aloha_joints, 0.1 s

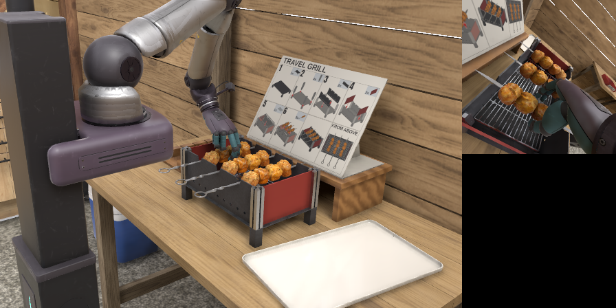R joints -12 68 34 88 114 -76 -12, 478 177 154, 3 1 -100, 2 -100 0, 50, tips 15 14 125, 24 79 125, 7 79 125, -10 40 66, -21 39 59. Torso joints 856. Base. Camera -339 -897 686, 57 73 -37, 79 -61 2
[-0.214, 1.178, 0.599, 1.539, 1.993, -1.331, -0.210, 0.52, 0.015, 0.014, 0.125, 0.024, 0.079, 0.125, 0.007, 0.079, 0.125, -0.010, 0.040, 0.066, -0.021, 0.039, 0.059, 0.856, 0.000, 0.000, 0.000]

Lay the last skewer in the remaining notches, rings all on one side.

[-0.194, 1.110, 0.626, 1.575, 2.022, -1.361, -0.230, 0.52, 0.015, 0.014, 0.125, 0.024, 0.079, 0.125, 0.007, 0.079, 0.125, -0.010, 0.040, 0.066, -0.021, 0.039, 0.059, 0.856, 0.000, 0.000, 0.000]
